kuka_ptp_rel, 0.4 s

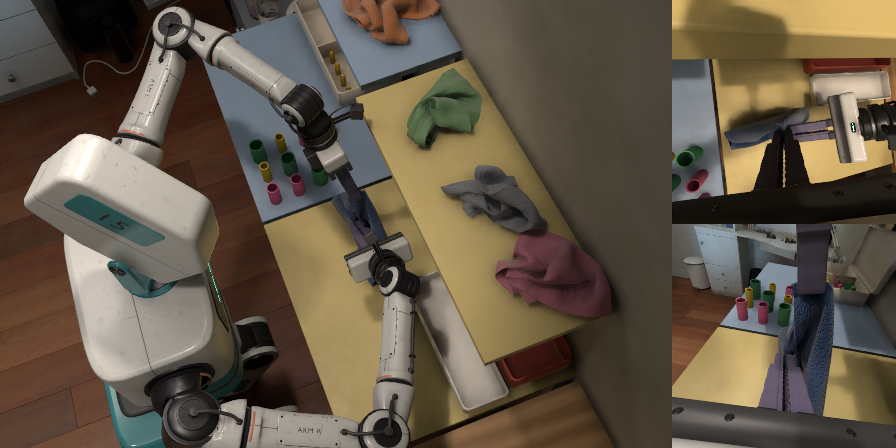R joints 71 25 -88 89 114 -38 -51, 455 121 90, -5 84 -55, 100 6 -1, 4. L joints 119 50 -109 113 -75 65 -117, 464 142 206, 22 -29 -93, 2 -96 30, 4. Torso joints 301. Base. Camera 267 -600 1515, 9 46 -88, 93 -35 -9

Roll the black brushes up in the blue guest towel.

R: PTP_REL {A1 -5.18, A2 -0.76, A3 4.03, A4 -4.34, A5 3.77, A6 -1.77, A7 -9.10}
R: GRIP(0.0)
L: PTP_REL {A1 0.03, A2 -0.11, A3 0.14, A4 -0.04, A5 0.56, A6 0.52, A7 -0.23}
L: GRIP(0.0)
